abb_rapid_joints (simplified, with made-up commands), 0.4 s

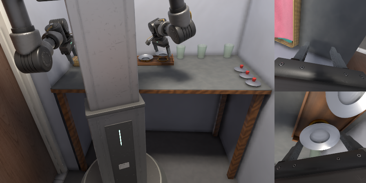R joints 0 19 -4 91 -3 -83 75, 438 -436 63, 13 -32 -94, 92 39 0, 107. L joints -10 1 -17 115 6 -86 80, 397 149 132, 32 -13 -94, -88 34 -34, 61. Torso joints 945. Base. Camera -698 55 511, 83 -21 -52, -28 -96 -5
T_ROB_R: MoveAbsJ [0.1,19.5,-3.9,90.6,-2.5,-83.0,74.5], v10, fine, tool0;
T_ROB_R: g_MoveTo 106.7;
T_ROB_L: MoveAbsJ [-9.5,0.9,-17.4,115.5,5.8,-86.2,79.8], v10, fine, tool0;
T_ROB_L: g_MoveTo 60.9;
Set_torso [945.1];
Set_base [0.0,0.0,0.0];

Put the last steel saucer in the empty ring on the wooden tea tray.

T_ROB_R: MoveAbsJ [0.2,20.0,-4.7,87.9,-6.5,-80.1,79.3], v40, fine, tool0;
T_ROB_R: g_MoveTo 96.9;
T_ROB_L: MoveAbsJ [-9.6,0.8,-17.2,115.4,5.8,-86.1,79.6], v10, fine, tool0;
Set_base [-0.1,0.0,0.0];
